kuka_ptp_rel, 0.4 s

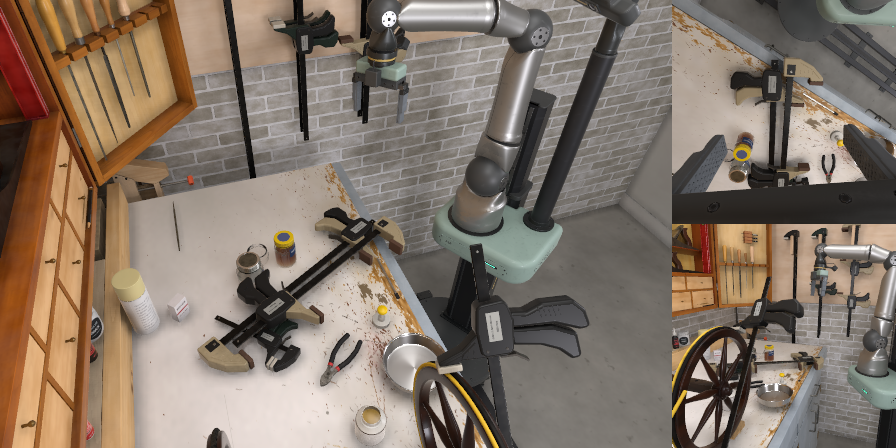R joints 5 -15 -32 98 -2 93 -44, 273 -218 406, 8 6 -99, -14 99 5, 110. Torso joints 539. Base. Camera 1116 402 1012, -54 -49 -69, -67 74 0

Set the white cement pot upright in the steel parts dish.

PTP_REL {A1 -4.26, A2 2.84, A3 2.19, A4 6.09, A5 7.68, A6 -10.71, A7 -2.44}
GRIP(106.0)
